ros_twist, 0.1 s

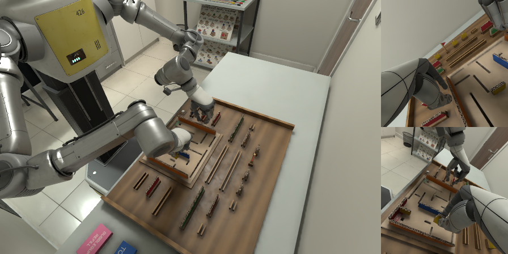R 602 -117 105, -11 -4 -99, 10 99 -5, 0, tips 17 41 134, 18 58 136, 7 48 68, -11 47 60. L 602 84 80, 2 0 -100, -100 1 -2, 6, tips 16 -35 134, 17 -67 136, 7 -46 78, -11 -43 71. Base. Camera 865 -427 698, -35 55 -76, 86 50 -3

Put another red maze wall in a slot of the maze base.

right_twist: {linear: {x: -0.031, y: 0.008, z: -0.020}, angular: {x: 0.02, y: 0.02, z: 0.21}}
right_gripper: {position: 0.000}
right_thumb: {thumb_x: 0.000, thumb_y: 0.000, thumb_z: 0.000}
right_index: {index_x: 0.000, index_y: 0.000, index_z: 0.000}
right_middle: {middle_x: 0.000, middle_y: 0.000, middle_z: 0.000}
right_ring: {ring_x: 0.000, ring_y: 0.000, ring_z: 0.000}
left_twist: {linear: {x: 0.077, y: 0.194, z: 0.001}, angular: {x: -0.01, y: 0.04, z: 0.02}}
left_gripper: {position: 0.006}
left_thumb: {thumb_x: 0.000, thumb_y: 0.000, thumb_z: 0.000}
left_index: {index_x: 0.000, index_y: 0.000, index_z: 0.000}
left_middle: {middle_x: 0.000, middle_y: 0.000, middle_z: 0.000}
left_ring: {ring_x: 0.000, ring_y: 0.000, ring_z: 0.000}
cmd_vel: {linear: {x: 0.000, y: 0.000}, angular: {z: 0.00}}
